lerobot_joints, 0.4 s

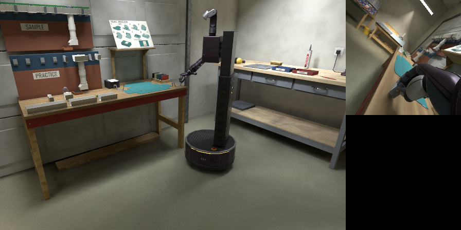R joints 40 64 -92 118 -34 -12 86, 370 -106 790, 24 31 -92, 57 72 39, 0, tips 15 34 103, 19 45 105, 5 42 104, -8 34 53, -18 33 48. Torso joints 670. Base. Camera -421 2057 1301, 35 -86 -36, -92 -38 1
{"j1.pos": 40.2, "j2.pos": 64.3, "j3.pos": -91.8, "j4.pos": 117.6, "j5.pos": -34.1, "j6.pos": -12.2, "j7.pos": 85.9, "grip.pos": 0, "thumb_x.pos": 14.9, "thumb_y.pos": 34.1, "thumb_z.pos": 102.9, "index_x.pos": 19.0, "index_y.pos": 44.5, "index_z.pos": 104.9, "middle_x.pos": 5.1, "middle_y.pos": 41.8, "middle_z.pos": 104.1, "ring_x.pos": -8.2, "ring_y.pos": 33.6, "ring_z.pos": 53.0, "little_x.pos": -17.8, "little_y.pos": 32.8, "little_z.pos": 48.0, "t1.pos": 669.8, "forward.pos": 0.0, "left.pos": 0.0, "turn_left.pos": 0.0}

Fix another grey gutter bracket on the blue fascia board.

{"j1.pos": 59.7, "j2.pos": 68.7, "j3.pos": -102.1, "j4.pos": 126.5, "j5.pos": -14.4, "j6.pos": -20.7, "j7.pos": 78.9, "grip.pos": 0, "thumb_x.pos": 21.3, "thumb_y.pos": 75.5, "thumb_z.pos": 68.4, "index_x.pos": 13.5, "index_y.pos": 19.0, "index_z.pos": 88.2, "middle_x.pos": 2.5, "middle_y.pos": 18.9, "middle_z.pos": 85.9, "ring_x.pos": -8.1, "ring_y.pos": 33.6, "ring_z.pos": 50.5, "little_x.pos": -17.0, "little_y.pos": 32.8, "little_z.pos": 45.4, "t1.pos": 669.8, "forward.pos": 0.0, "left.pos": 0.0, "turn_left.pos": 0.0}
